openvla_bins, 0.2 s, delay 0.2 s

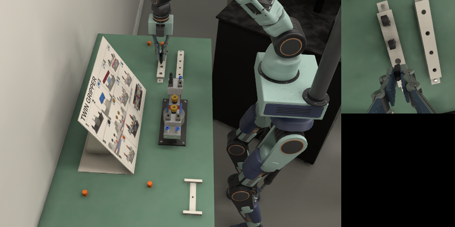R -40 -247 1694, -1 69 72, 100 5 -3, 11. Base. Camera 1144, 1 -69 -73

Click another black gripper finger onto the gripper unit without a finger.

124 138 94 128 128 128 0 128 128 128
